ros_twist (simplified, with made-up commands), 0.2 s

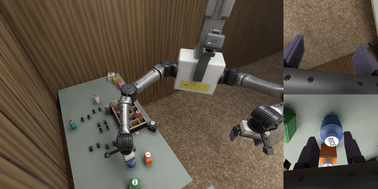R 677 -352 122, -1 0 -100, -75 -66 1, 48. L 552 192 334, 0 0 -100, 0 -100 0, 94. Camera 1001 -194 961, -70 -16 -70, -23 97 0

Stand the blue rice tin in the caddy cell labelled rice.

right_twist: {linear: {x: 0.005, y: 0.001, z: 0.000}, angular: {x: 0.00, y: 0.00, z: 0.00}}
right_gripper: {position: 0.048}
left_twist: {linear: {x: 0.000, y: 0.000, z: 0.000}, angular: {x: 0.00, y: 0.00, z: 0.00}}
left_gripper: {position: 0.094}
